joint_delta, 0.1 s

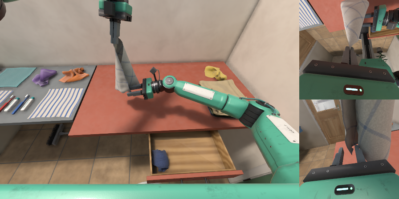R joints 63 28 -77 93 130 -31 -67, 586 102 1004, -1 98 -21, 100 1 0, 34. L joints 124 13 -121 61 136 -113 18, 626 137 1246, -39 16 -91, -38 -93 0, 2. Torso joints 656. Base. Head 0 48. Camera 135 0 1444, 67 0 -75, 0 -100 0

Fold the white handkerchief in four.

L500500500500500500501498 B500500500 E500500
